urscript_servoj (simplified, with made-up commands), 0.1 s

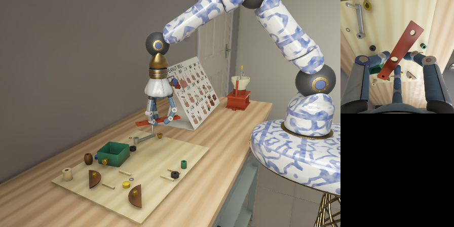R joints -16 33 16 91 -10 57 -108, 504 235 151, 1 1 -100, -81 59 0, 33, tips 0 -26 147, 20 12 145, -20 12 146. Torso joints 582. Base. Camera 78 908 475, 46 -81 -35, -87 -49 -2
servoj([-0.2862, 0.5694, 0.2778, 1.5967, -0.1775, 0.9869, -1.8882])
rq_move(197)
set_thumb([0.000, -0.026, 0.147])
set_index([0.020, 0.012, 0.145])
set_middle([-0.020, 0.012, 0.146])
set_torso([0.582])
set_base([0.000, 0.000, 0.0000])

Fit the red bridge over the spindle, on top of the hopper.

servoj([-0.2074, 0.4612, 0.2396, 1.7099, -0.1321, 0.9808, -1.8100])
rq_move(224)
set_thumb([0.000, -0.018, 0.144])
set_index([0.018, 0.007, 0.144])
set_middle([-0.018, 0.007, 0.145])
set_base([0.000, 0.000, -0.0001])
